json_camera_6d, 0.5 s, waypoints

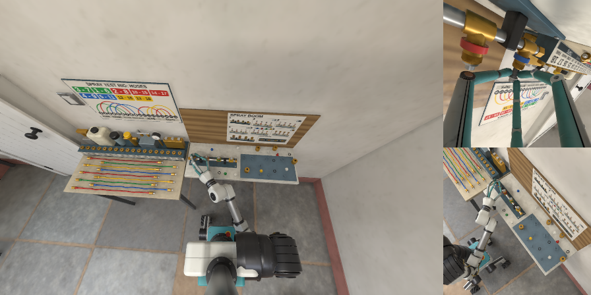R -185 55 982, -56 -73 40, -82 43 -37, 12, tips 0 -18 199, 6 4 199, -12 6 198. Base. Camera 980, 0 -48 -88
{"arm": {"position": [-0.185, 0.055, 0.982], "rotation": [-0.094, 0.535, 0.839, -0.823, 0.433, -0.368], "gripper": 0.012, "thumb": [0.000, -0.018, 0.199], "index": [0.006, 0.004, 0.199], "middle": [-0.012, 0.006, 0.198]}, "base": [0.000, 0.000, 0.000]}

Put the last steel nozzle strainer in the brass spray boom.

{"arm": {"position": [-0.185, 0.052, 0.978], "rotation": [-0.093, 0.538, 0.838, -0.823, 0.433, -0.369], "gripper": 0.000, "thumb": [0.000, -0.011, 0.197], "index": [0.005, -0.001, 0.198], "middle": [-0.010, 0.003, 0.198]}, "base": [0.000, 0.000, 0.000]}
